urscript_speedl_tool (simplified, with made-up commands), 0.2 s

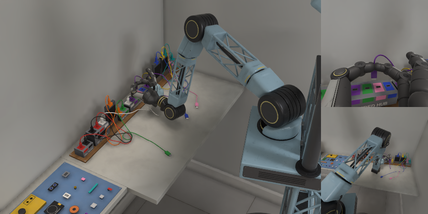R -151 1348 1946, -72 -11 69, 70 -7 71, 0, tips 0 -11 159, 30 95 176, 0 8 161, -30 96 175. Base. Camera 2290, -1 61 79, 100 2 0

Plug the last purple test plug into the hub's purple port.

speedl(in_tool([0.000, 0.000, 0.000, 0.00, 0.00, 0.00]), a=5)
rq_move(255)
set_thumb([0.000, 0.000, 0.000])
set_index([0.000, 0.000, 0.000])
set_middle([0.000, 0.000, 0.000])
set_ring([0.000, 0.000, 0.000])
set_base([0.000, 0.000, 0.00])
